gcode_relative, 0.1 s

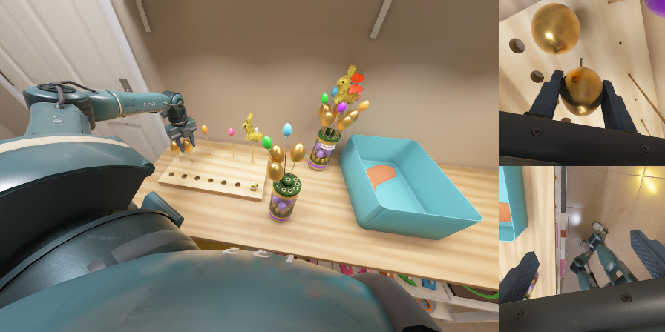R 409 -377 484, -1 0 -100, -70 -72 1, 110. L 388 615 128, 0 1 -100, 99 -17 -1, 44. Base. Head 37 46. Camera 94 49 600, 56 42 -72, 60 -80 0

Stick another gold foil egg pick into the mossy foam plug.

T2 G91 G1 X1.5 Y-3.8 Z10.0 A0.0 B0.0 C0.0 S38.8
